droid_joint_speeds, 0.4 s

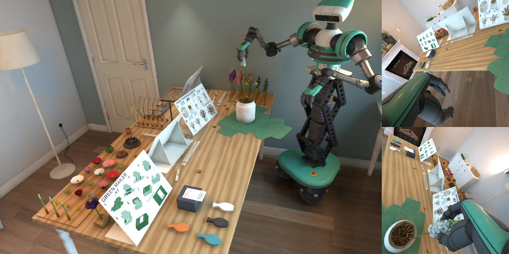R joints 51 41 -20 100 47 -96 15, 543 -276 490, 0 -2 -100, 99 14 0, 23, tips 15 27 124, 23 66 125, 7 64 126, -10 44 55, -22 42 51. L joints -5 48 6 126 39 -79 23, 419 319 325, 0 0 -100, -100 0 0, 28, tips 15 -25 124, 24 -68 126, 6 -69 125, -10 -40 66, -21 -39 60. Torso joints 447. Base. Camera 1610 1595 1152, -26 -83 -50, -93 35 -9

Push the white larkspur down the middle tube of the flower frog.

[0.04, -0.16, -0.14, 0.08, -0.11, -0.01, 0.14, 0.92, -0.001, -0.014, 0.006, 0.000, 0.005, 0.002, -0.001, 0.005, 0.003, 0.000, 0.000, 0.000, 0.000, 0.000, 0.000, 0.00, 0.00, 0.00, 0.00, 0.00, 0.00, 0.00, 0.71, 0.000, 0.000, 0.000, 0.000, 0.000, 0.000, 0.000, 0.000, 0.000, 0.000, 0.000, 0.000, 0.000, 0.000, 0.000, 0.000, 0.000, 0.000, 0.000]
